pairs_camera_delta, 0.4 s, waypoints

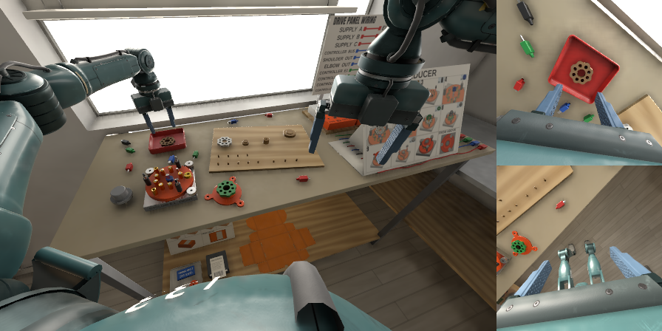R 181 -27 331, 0 73 68, 97 18 -19, 110. L -306 -140 646, -1 73 68, 80 -40 44, 62. Base. Camera 425, 0 -73 -68

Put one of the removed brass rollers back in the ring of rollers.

R: position x=+0 y=+0 z=+0 | L: position x=+9 y=+4 z=-80 rotation rx=+0.2 ry=-5.0 rz=-5.2 grip=-43 | base forward=+0 left=+0 turn_left=+0.0
